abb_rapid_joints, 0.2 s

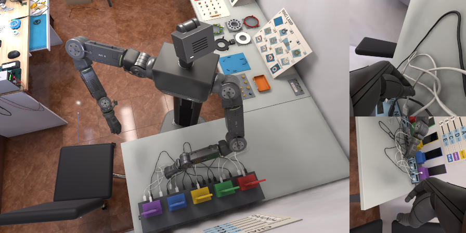R joints 1 102 -54 128 142 7 -112, 337 -341 966, 39 -18 -90, 42 91 0, 15, tips 13 20 105, 13 59 105, 6 37 62, -8 34 55, -18 33 50. L joints 31 29 -73 88 19 -33 -9, 473 40 811, 40 14 -91, -32 95 0, 0, tips 13 -36 105, 14 -45 106, 5 -37 58, -8 -34 52, -17 -33 47. Torso joints 856. Base. Camera 585 119 2103, -36 -12 -93, -30 95 -1
T_ROB_R: MoveAbsJ [1.5,101.6,-54.2,128.3,142.2,6.8,-112.2], vmax, fine, tool0;
T_ROB_R: g_MoveTo 15.4;
T_ROB_R: Set_thumb [12.9,19.7,104.7];
T_ROB_R: Set_index [12.8,58.9,105.0];
T_ROB_R: Set_middle [5.6,36.6,62.0];
T_ROB_R: Set_ring [-8.0,33.6,55.1];
T_ROB_R: Set_little [-18.0,33.2,49.6];
T_ROB_L: MoveAbsJ [30.6,29.2,-72.6,88.1,19.2,-33.4,-8.8], vmax, fine, tool0;
T_ROB_L: g_MoveTo 0.0;
T_ROB_L: Set_thumb [13.0,-36.2,105.5];
T_ROB_L: Set_index [13.6,-44.7,105.9];
T_ROB_L: Set_middle [5.4,-37.0,58.4];
T_ROB_L: Set_ring [-8.1,-33.7,52.3];
T_ROB_L: Set_little [-17.4,-33.4,47.1];
Set_torso [856.3];
Set_base [0.0,0.0,0.0];

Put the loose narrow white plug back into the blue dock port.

T_ROB_R: Set_thumb [13.0,19.7,104.7];
T_ROB_R: Set_index [12.8,58.6,105.0];
T_ROB_R: Set_middle [5.5,36.5,61.4];
T_ROB_R: Set_ring [-8.0,33.6,54.7];
T_ROB_R: Set_little [-17.6,33.3,48.9];
T_ROB_L: MoveAbsJ [30.4,29.6,-72.2,89.5,18.6,-34.2,-8.5], vmax, fine, tool0;
T_ROB_L: Set_thumb [14.4,-55.4,97.8];
T_ROB_L: Set_index [17.0,-26.5,98.3];
T_ROB_L: Set_middle [5.4,-37.0,55.4];
T_ROB_L: Set_ring [-8.1,-33.7,50.3];
T_ROB_L: Set_little [-17.3,-33.4,45.1];
